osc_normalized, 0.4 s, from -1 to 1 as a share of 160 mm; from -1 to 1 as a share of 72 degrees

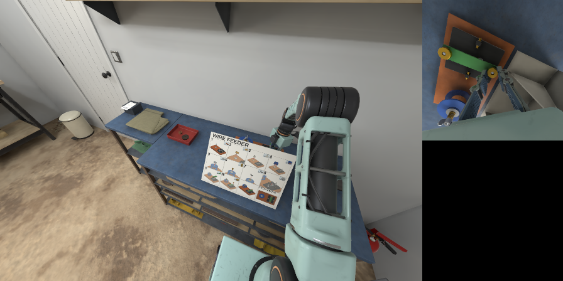R 610 28 886, -3 2 -100, -79 -61 1, 26. Base. Camera -5 165 1542, 65 26 -71, 37 -93 0

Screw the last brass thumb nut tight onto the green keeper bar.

[-0.001, 0.001, -0.002, -0.017, 0.005, -0.660, 1.00, 0.000, 0.000, 0.000]
